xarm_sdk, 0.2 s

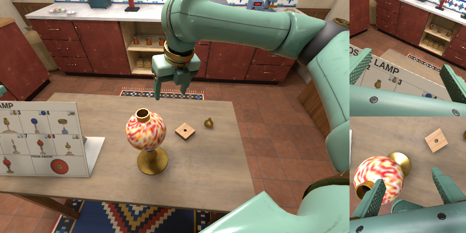R 467 -187 324, 22 7 -97, -3 -100 -8, 75. L 645 295 358, 96 -16 -25, -16 -99 1, 110. Base. Camera 129 -35 618, 61 -30 -73, -44 -90 0
right.set_servo_cartesian([466.8, -186.8, 324.0, -175.4, -12.5, -2.6])
right.set_gripper_position(576)
left.set_servo_cartesian([645.4, 295.3, 357.5, 178.1, -75.6, -7.7])
left.set_gripper_position(850)
base.move(0.0, 0.0, 0.0)

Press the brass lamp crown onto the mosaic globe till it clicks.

right.set_servo_cartesian([474.7, -229.0, 294.6, -175.0, -9.9, -10.7])
left.set_servo_cartesian([645.4, 295.4, 357.8, 178.2, -75.6, -7.7])
